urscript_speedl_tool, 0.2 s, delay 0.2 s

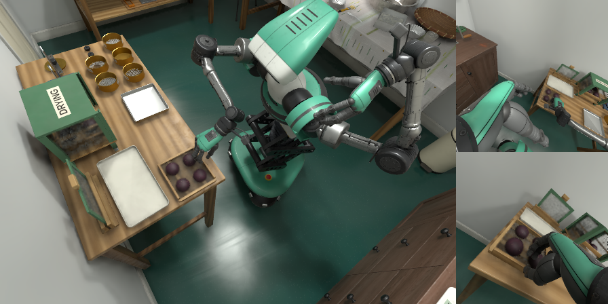R -31 838 459, -17 98 -12, -81 -21 -55, 22, tips 15 28 124, 24 65 125, 6 66 126, -10 40 66, -21 39 60. L 296 459 451, -67 63 39, 30 -24 92, 96, tips 15 12 123, 21 -106 124, 4 -106 125, -13 -107 122, -28 -104 102. Base. Camera 891, 7 86 50, 100 -8 0

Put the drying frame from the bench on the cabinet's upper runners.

speedl(in_tool([0.000, -0.012, 0.059, 0.00, 0.00, 0.00]), a=5) # right
rq_move(196) # right
set_thumb([0.000, 0.000, 0.000]) # right
set_index([0.000, 0.000, 0.000]) # right
set_middle([0.000, 0.000, 0.000]) # right
set_ring([0.000, 0.000, 0.000]) # right
set_little([0.000, 0.000, 0.000]) # right
speedl(in_tool([0.000, 0.000, 0.000, 0.00, 0.00, 0.00]), a=5) # left
rq_move(0) # left
set_thumb([0.000, 0.000, 0.000]) # left
set_index([0.000, 0.000, 0.000]) # left
set_middle([0.000, 0.000, 0.000]) # left
set_ring([0.000, 0.000, 0.000]) # left
set_little([0.000, 0.000, 0.000]) # left
set_base([0.000, 0.000, 0.00])
